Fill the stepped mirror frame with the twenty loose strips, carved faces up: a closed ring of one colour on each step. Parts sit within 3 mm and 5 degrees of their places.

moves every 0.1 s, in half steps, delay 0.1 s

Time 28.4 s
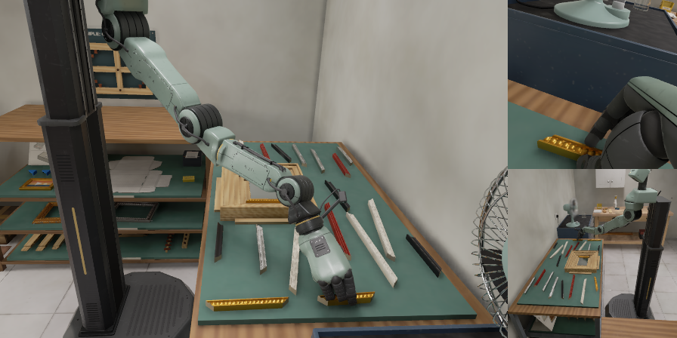C524 R559647404542591503509499400002t520541648i521572650m508552578r487550570e466576488

R499468502m500502499r500501498e500466500
R499480502e499480502
Re500494500
hold
hold
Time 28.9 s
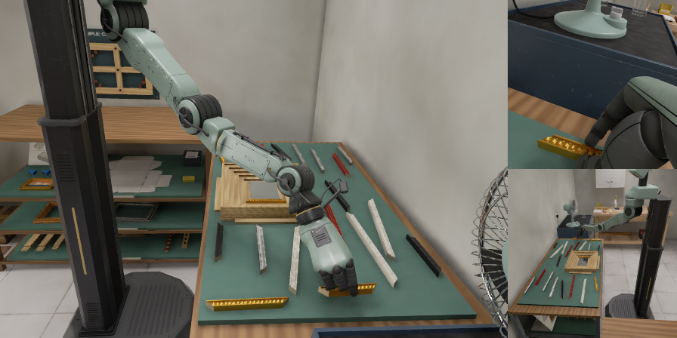C524 R559641405542591503509499400003t520541648i521572650m508554576r487551568e466569488

hold
hold
R500490500
R500478500
R499458502
R497448505
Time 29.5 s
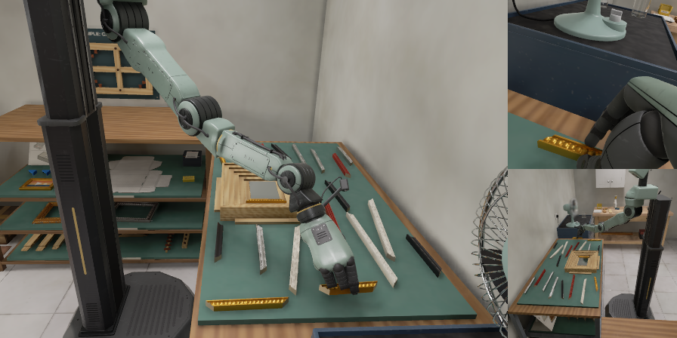C524 R559639404542591503509499400003t520541648i521572650m508554576r487551568e466571488

R493460524
R488478544500502500500
R483494560
R481498570
R478502575
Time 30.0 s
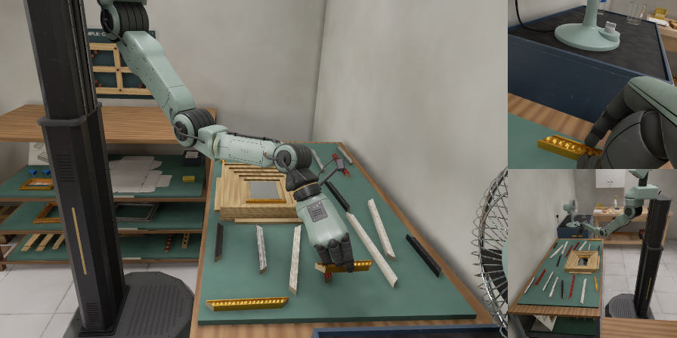C524 R556630415542591502507499400003t520541648i521572650m508554576r487551568e458586500

R473500587
R470500601500502500500
R468502611
R467502618
R465502619502500501500
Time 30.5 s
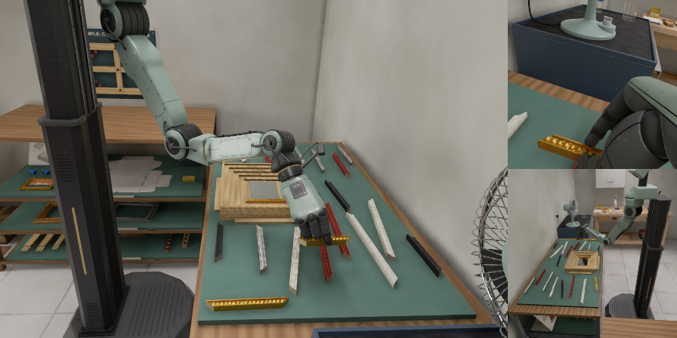C524 R549630438543590501506498400003t520541648i521572650m508554576r487551568e449599514

R467500618502502501500
R467500618
R465502619
R465502619502502501500
R467500618
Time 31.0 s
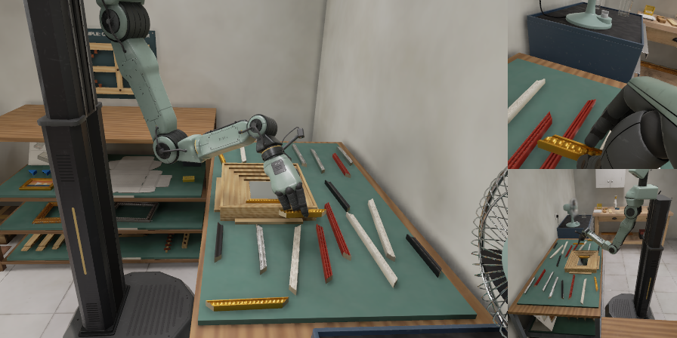C524 R539629470543590500505498400003t520541648i521572650m508554576r487551568e434610531

R467500618
R467502618502500501500
R467502618502502501500
R465500619
R465500619
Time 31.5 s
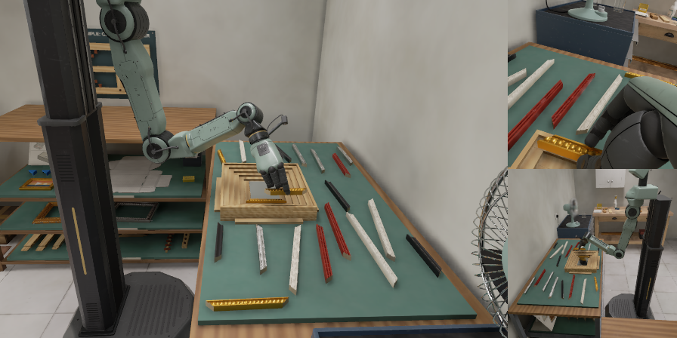C524 R529629502543590499502498400003t520541648i521572650m508554576r487551568e422614542

R467502618503500502500
R467502618503502502500
R467500618
R468508616
R468520611501500503500
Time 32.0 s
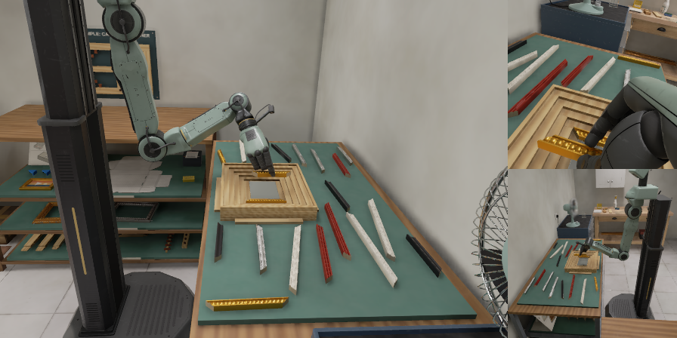C524 R519629534543590499501499400003t520541648i521572650m508554576r487551568e415615548

R473534591
R482544564502500501500
R490540536
R496526514
R501512503
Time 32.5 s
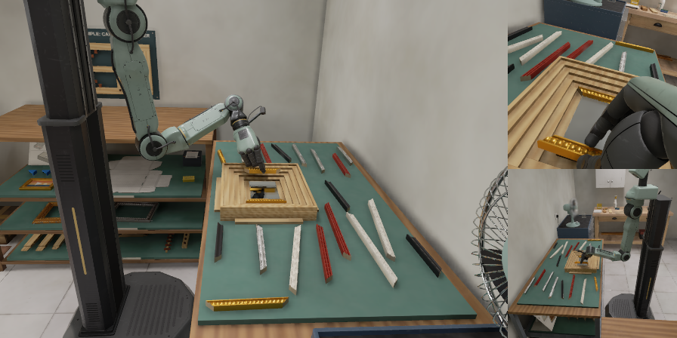C524 R513637555542591498500498400003t520541648i521572650m508554576r487551568e412615550

R502504501
hold
R500500500
hold
R498506499509498501500
R498514499516498500500
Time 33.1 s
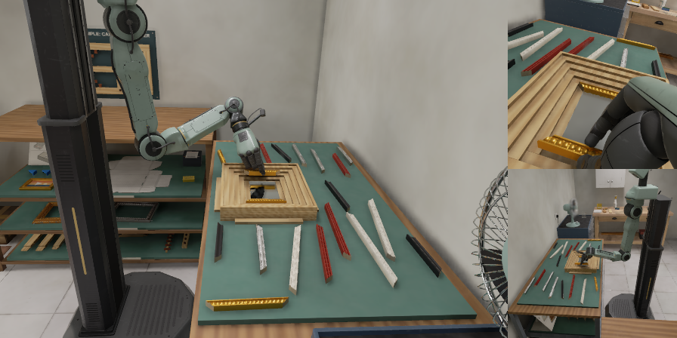C524 R513639556542591499500499400003t520541648i521572650m508554576r487551568e412615550

R499518497516498500500t503515495m500500499r499501500
R499520497509498501500
R499516497
R501514498
R501510498
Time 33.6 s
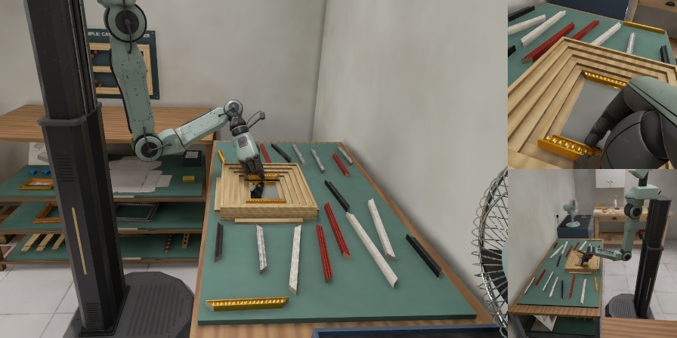C524 R513643556541591509502509400003t520541648i521572650m508554575r486552567e409615548

hold
R499502497
R500502496
R500502496497500501500
R500502496491500499500
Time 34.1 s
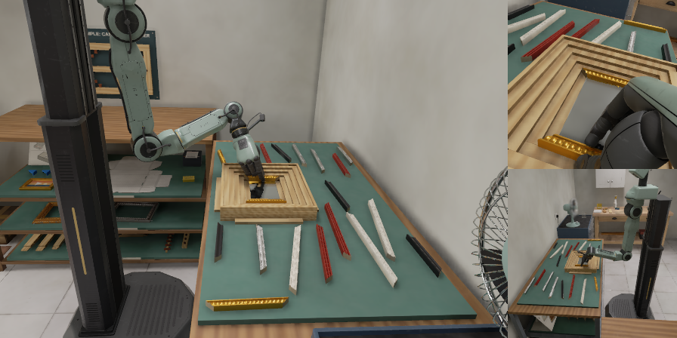C524 R513644555541591509502509400003t521541648i521572650m508554575r486552567e409615548

R498500499489500498500
R496500502488500500500
R499500502491500499500
R502502501494500499500
R503500502
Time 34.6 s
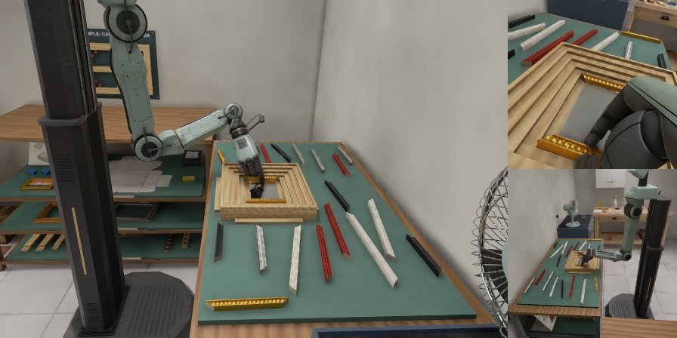C524 R513645555542591501502500400003t520541648i521572650m508554575r486552567e409615548

R505500503
R502500501
R499500502
hold
hold
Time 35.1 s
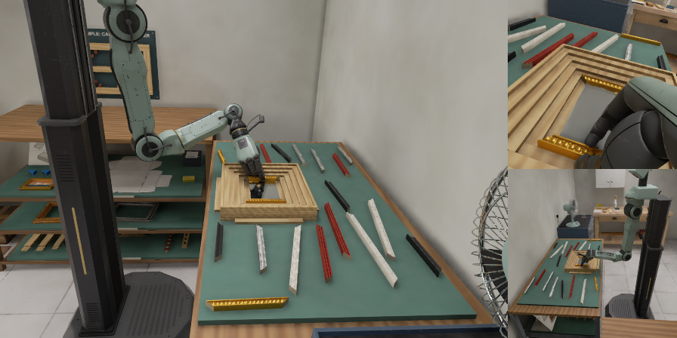C524 R513645555542591500502499400003t520541648i521572650m508554575r486552567e410615548

Rt502513496i502487495
Rt501505499i501494499
Rt500499500i500501500
hold
Rt500499500
Rt500499500i500500499
Rt500498500i500502500
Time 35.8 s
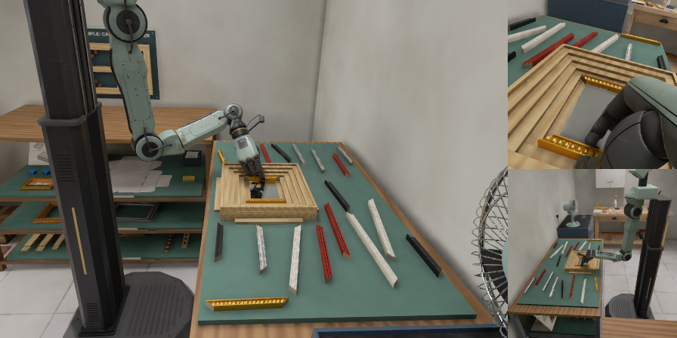C524 R513645555542591500502499400006t520539648i521574650m508554575r486552567e410615548

Rt500495500i499504500
Rt500495500
hold
Rt500496500
R499498502t500496500
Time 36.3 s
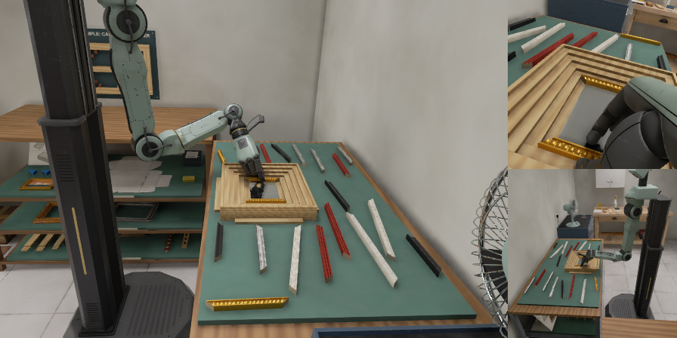C524 R513645555542591500502499400011t520536647i520578650m508554575r486552567e410615548

R499496502i500499500
R499490502t500496501
R500486500
R500484500t500500501m500500502r500499501
R501486498i500501500m500499506r500498506
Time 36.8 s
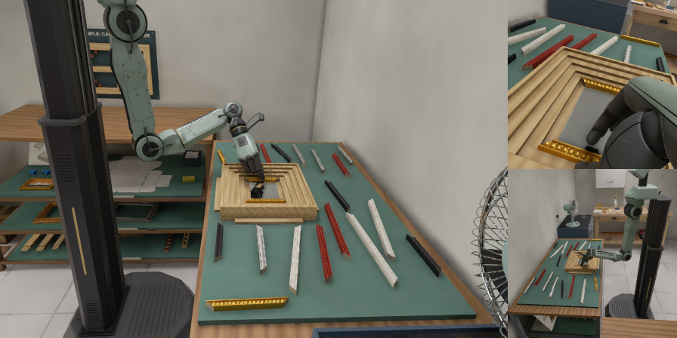C524 R513642555542591500502499400014t520532648i521577650m508554575r486552567e410615548

Rm500497507
R500498500i500502500m500499508r501499507
Rr501499506
Rm500500503r501499506
Rt499499500m500500503
